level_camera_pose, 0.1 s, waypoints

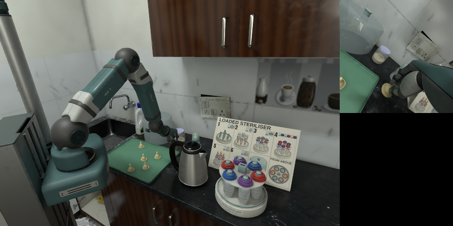R -21 613 1006, 10 99 12, 62 -15 77, 4, tips 15 37 125, 24 56 126, 7 57 126. Base. Camera 752, -3 38 92, 100 7 0
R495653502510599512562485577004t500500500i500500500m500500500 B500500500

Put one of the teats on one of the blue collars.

R507648502510599512563484576000t500504499i499498499m500498499
